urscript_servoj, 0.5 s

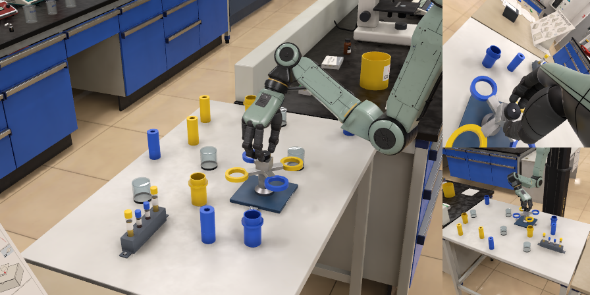R joints -11 10 110 40 -110 -67, 465 198 969, 0 0 -100, -8 100 0, 36, tips 19 28 149, 31 83 150, 8 84 149, -13 48 79. Torso joints 741. Base. Camera -586 1250 1755, 68 -58 -46, -66 -75 -3
servoj([-0.1834, 0.1710, 1.9223, 0.6943, -1.9239, -1.1662])
rq_move(175)
set_thumb([0.019, 0.028, 0.149])
set_index([0.031, 0.083, 0.150])
set_middle([0.008, 0.084, 0.149])
set_ring([-0.013, 0.048, 0.079])
set_torso([0.741])
set_base([0.000, 0.000, 0.0000])

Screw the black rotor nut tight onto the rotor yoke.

rq_move(206)
set_thumb([0.019, 0.037, 0.149])
set_index([0.031, 0.077, 0.150])
set_middle([0.008, 0.076, 0.149])
set_base([0.000, 0.000, 0.0003])
